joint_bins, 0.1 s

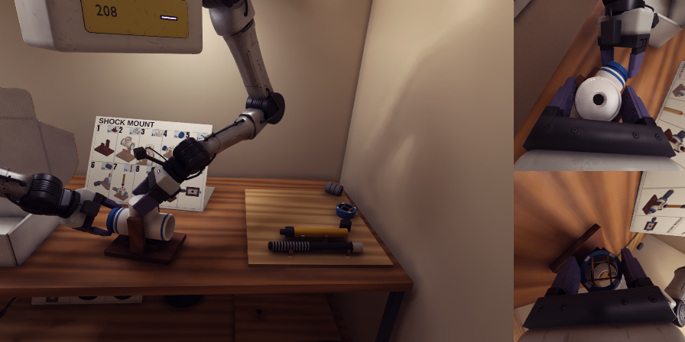R joints -41 33 -57 100 11 -7 22, -83 -48 74, 13 74 -66, -41 65 64, 65. L joints 1 37 -87 117 40 -41 129, 3 4 147, -36 -68 -64, -88 47 0, 70. Torso joints 735. Base. Camera 658 -336 539, -58 71 -39, 76 65 6

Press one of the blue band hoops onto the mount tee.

129 128 128 129 129 126 128 150 127 127 128 128 126 128 129 164 128 128 128 128
